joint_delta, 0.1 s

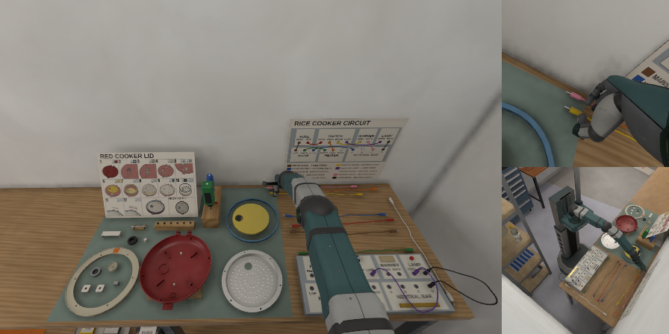R joints -9 84 43 16 16, 817 145 24, 1 17 -98, 100 -7 0, 12, tips 17 28 106, 18 66 108, 7 43 74. Torso joints 724. Base. Camera 23 182 883, 74 8 -66, 10 -99 0

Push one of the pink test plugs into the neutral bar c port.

R497539459495525500t500500500i500500500m500500500 B500500500
